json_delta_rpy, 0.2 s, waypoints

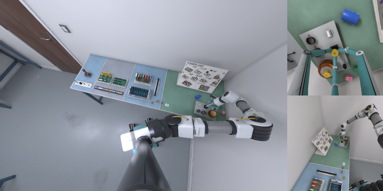R 102 -765 915, 0 0 -100, 4 -100 0, 21, tips 0 -18 199, 13 8 199, -15 8 199. Base. Camera 32 -29 1927, 35 -9 -93, -27 -96 -1

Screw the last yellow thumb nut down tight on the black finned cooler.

{"arm": {"position": {"x": -0.1, "y": -0.3, "z": 0.3}, "rotation": {"roll": -0.2, "pitch": 0.1, "yaw": -5.2}, "grip": 0.03, "thumb": {"thumb_x": 0.0, "thumb_y": 12.5, "thumb_z": -3.9}, "index": {"index_x": -14.7, "index_y": -9.1, "index_z": -5.9}, "middle": {"middle_x": 14.9, "middle_y": -8.9, "middle_z": -6.0}}}
